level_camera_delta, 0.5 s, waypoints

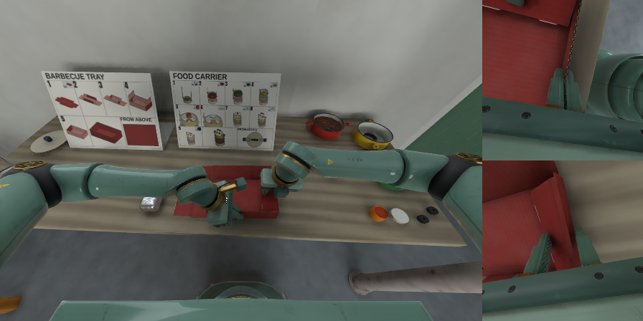R 102 489 254, -10 99 14, 99 10 -3, 35. L -6 498 180, 50 87 0, -1 0 -100, 1. Base. Head 0 52. Camera 531, 0 78 62, 100 0 0

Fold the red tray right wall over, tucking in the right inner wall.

R509505500500500488465 L500500500500500500499
